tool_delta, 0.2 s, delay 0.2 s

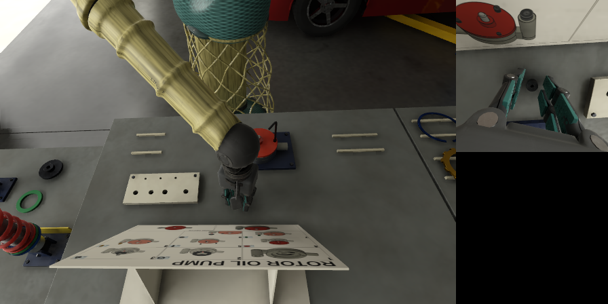R -5 605 286, -1 100 0, -93 -1 36, 38. Base. Camera 632, -5 81 59, 100 6 0

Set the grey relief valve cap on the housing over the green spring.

R500501500501500500464 B500500500
